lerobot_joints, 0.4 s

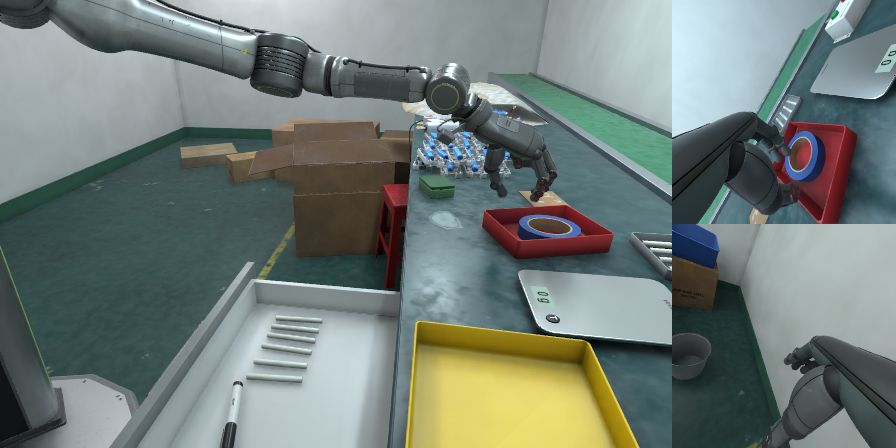R joints 36 15 100 12 -98 12, 728 -265 882, 0 0 -100, 100 0 0, 114, tips 18 -13 147, 25 124 148, 5 125 149, -15 125 145, -33 123 122. L joints 12 70 48 53 -39 -7, 512 995 847, -3 36 -93, -89 -44 -14, 41, tips 18 -26 148, 28 -86 149, 7 -86 149, -12 -48 78, -25 -46 71. Torso joints 691. Camera 969 246 1143, -75 51 -41, 57 82 -1
{"right_j1.pos": 36.3, "right_j2.pos": 15.1, "right_j3.pos": 99.8, "right_j4.pos": 11.7, "right_j5.pos": -97.6, "right_j6.pos": 12.1, "right_grip.pos": 100, "right_thumb_x.pos": 17.7, "right_thumb_y.pos": -12.6, "right_thumb_z.pos": 147.0, "right_index_x.pos": 25.1, "right_index_y.pos": 124.1, "right_index_z.pos": 148.4, "right_middle_x.pos": 4.7, "right_middle_y.pos": 124.6, "right_middle_z.pos": 149.1, "right_ring_x.pos": -14.9, "right_ring_y.pos": 125.1, "right_ring_z.pos": 144.7, "right_little_x.pos": -33.4, "right_little_y.pos": 123.0, "right_little_z.pos": 122.4, "left_j1.pos": 11.9, "left_j2.pos": 70.3, "left_j3.pos": 48.4, "left_j4.pos": 52.9, "left_j5.pos": -38.7, "left_j6.pos": -6.5, "left_grip.pos": 36, "left_thumb_x.pos": 17.9, "left_thumb_y.pos": -26.4, "left_thumb_z.pos": 147.7, "left_index_x.pos": 27.9, "left_index_y.pos": -85.8, "left_index_z.pos": 149.4, "left_middle_x.pos": 7.3, "left_middle_y.pos": -85.6, "left_middle_z.pos": 149.3, "left_ring_x.pos": -11.6, "left_ring_y.pos": -48.2, "left_ring_z.pos": 78.1, "left_little_x.pos": -25.2, "left_little_y.pos": -46.5, "left_little_z.pos": 70.6, "t1.pos": 691.4}

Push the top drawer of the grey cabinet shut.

{"right_j1.pos": 36.3, "right_j2.pos": 15.1, "right_j3.pos": 99.8, "right_j4.pos": 11.7, "right_j5.pos": -97.5, "right_j6.pos": 12.0, "right_grip.pos": 100, "right_thumb_x.pos": 17.7, "right_thumb_y.pos": -12.6, "right_thumb_z.pos": 147.0, "right_index_x.pos": 25.1, "right_index_y.pos": 124.1, "right_index_z.pos": 148.4, "right_middle_x.pos": 4.7, "right_middle_y.pos": 124.6, "right_middle_z.pos": 149.1, "right_ring_x.pos": -14.9, "right_ring_y.pos": 125.1, "right_ring_z.pos": 144.7, "right_little_x.pos": -33.4, "right_little_y.pos": 122.9, "right_little_z.pos": 122.4, "left_j1.pos": -8.9, "left_j2.pos": 75.5, "left_j3.pos": 78.0, "left_j4.pos": 37.1, "left_j5.pos": -43.8, "left_j6.pos": 34.4, "left_grip.pos": 61, "left_thumb_x.pos": 17.8, "left_thumb_y.pos": -11.4, "left_thumb_z.pos": 147.7, "left_index_x.pos": 27.9, "left_index_y.pos": -99.0, "left_index_z.pos": 149.4, "left_middle_x.pos": 7.3, "left_middle_y.pos": -99.0, "left_middle_z.pos": 149.3, "left_ring_x.pos": -11.7, "left_ring_y.pos": -48.5, "left_ring_z.pos": 77.4, "left_little_x.pos": -24.9, "left_little_y.pos": -46.4, "left_little_z.pos": 70.6, "t1.pos": 691.4}
